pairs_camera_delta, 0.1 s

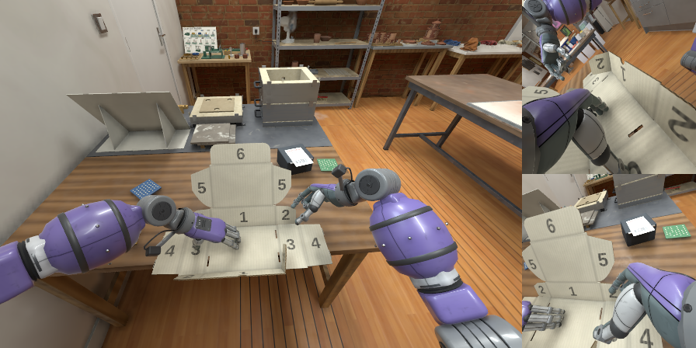R 102 107 569, -68 68 26, 0 -35 93, 44, tips 15 6 124, 15 87 125, 6 43 74, -10 41 66. L -132 214 598, 1 64 77, -100 4 -2, 96, tips 16 11 123, 21 -106 124, 4 -107 125, -13 -107 122. Base. Head -4 42. Camera 1312, 0 -75 -67

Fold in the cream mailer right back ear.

R: position x=+18 y=-19 z=+27 rotation rx=-10.0 ry=-2.5 rz=-0.2 grip=+1 thumb thumb_x=+0 thumb_y=+0 thumb_z=+0 index index_x=+0 index_y=+0 index_z=+0 ring ring_x=+0 ring_y=+0 ring_z=+0 | L: position x=+0 y=+6 z=+4 rotation rx=-0.5 ry=-0.3 rz=+0.5 grip=-9 thumb thumb_x=+0 thumb_y=-4 thumb_z=+1 index index_x=+0 index_y=+0 index_z=+0 middle middle_x=+0 middle_y=+0 middle_z=+1
